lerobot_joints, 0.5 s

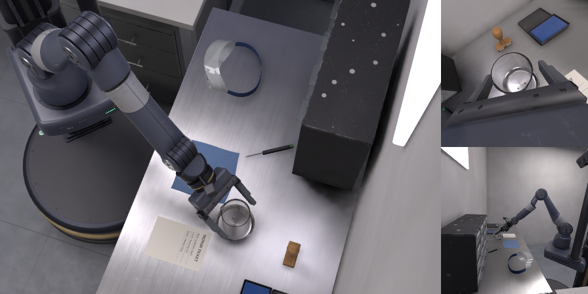R joints -23 45 90 -2 -5 2, 634 250 81, 70 31 -64, 40 -92 0, 100. Torso joints 502. Camera 1061 46 1589, -37 15 -92, 44 90 -3
{"j1.pos": -23.4, "j2.pos": 45.4, "j3.pos": 89.7, "j4.pos": -1.7, "j5.pos": -5.2, "j6.pos": 1.5, "grip.pos": 90, "t1.pos": 501.7}

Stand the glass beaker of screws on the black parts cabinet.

{"j1.pos": -23.3, "j2.pos": 47.7, "j3.pos": 87.5, "j4.pos": -3.9, "j5.pos": -5.7, "j6.pos": 3.8, "grip.pos": 72, "t1.pos": 501.7}
